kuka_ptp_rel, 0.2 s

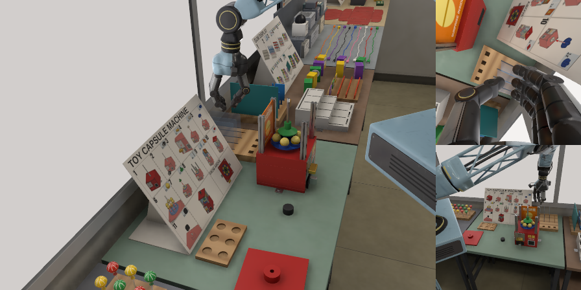R joints 10 67 51 81 -54 54 -23, 808 286 216, 2 10 -99, 27 96 10, 13, tips 0 -20 176, 30 17 178, 0 16 178, -30 17 178. Torso joints 695. Camera -342 672 785, 82 -24 -52, -32 -94 -7

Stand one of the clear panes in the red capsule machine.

PTP_REL {A1 -0.15, A2 3.45, A3 2.60, A4 -4.05, A5 -1.25, A6 3.43, A7 -18.09}
GRIP(13.0)
